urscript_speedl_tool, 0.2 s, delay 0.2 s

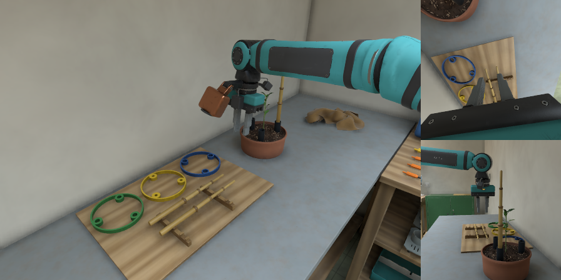R 86 392 747, -9 99 -9, 71 0 -70, 28. Base. Camera 590, -1 50 87, 100 3 0

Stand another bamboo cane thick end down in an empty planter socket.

speedl(in_tool([-0.057, 0.026, 0.176, 0.03, -0.69, -0.01]), a=5)
rq_move(190)
set_base([0.000, 0.000, 0.00])
